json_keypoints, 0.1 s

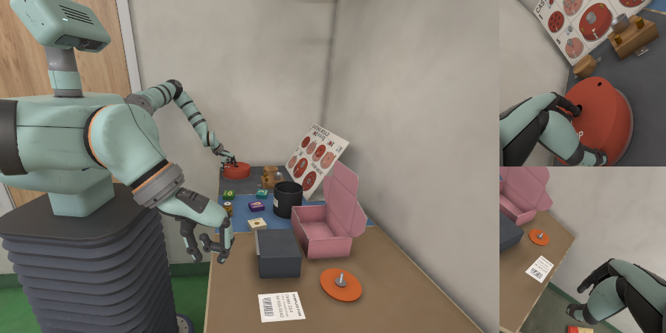R 476 -326 264, 0 0 -100, 100 1 0, 11, tips 12 23 104, 13 56 105, 5 37 62. L 325 560 47, 1 2 -100, -79 -62 -2, 39, tips 13 -4 105, 13 -73 106, 5 -38 53. Base. Camera 565 -588 509, -10 93 -36, 99 11 0
{"right": {"points": [476.8, -325.3, 384.4, 460.9, -325.8, 264.4, 492.0, -325.6, 264.3], "thumb": [12.5, 22.8, 104.4], "index": [13.0, 56.4, 105.0], "middle": [5.3, 36.7, 61.9]}, "left": {"points": [323.2, 557.6, 166.5, 301.7, 542.1, 45.8, 348.0, 578.2, 47.2], "thumb": [13.3, -4.1, 104.6], "index": [13.1, -73.1, 105.5], "middle": [5.0, -37.7, 52.7]}, "base": [0.0, 0.0, 0.000]}

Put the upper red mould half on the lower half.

{"right": {"points": [476.9, -325.5, 384.3, 460.8, -325.9, 264.3, 492.2, -325.6, 264.2], "thumb": [12.6, 22.5, 104.5], "index": [12.9, 56.3, 105.0], "middle": [5.3, 36.9, 62.0]}, "left": {"points": [323.7, 557.4, 167.0, 308.1, 546.5, 46.5, 342.4, 573.2, 47.5], "thumb": [14.3, -26.1, 102.6], "index": [14.1, -51.1, 102.5], "middle": [5.0, -37.3, 53.4]}}
